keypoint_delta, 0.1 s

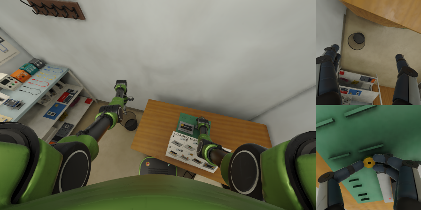R 407 1053 383, 0 100 0, -50 0 -87, 17, tips 0 -17 128, 12 17 131, -12 16 131. L -287 858 502, 0 100 0, -3 0 -100, 126, tips 0 75 145, 12 -74 147, -12 -74 147. Base. Camera 1062, 0 86 52, 100 0 0

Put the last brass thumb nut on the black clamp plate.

R500494500493500487507500513t500505498i500494497m500496498 L500500500 B500500500
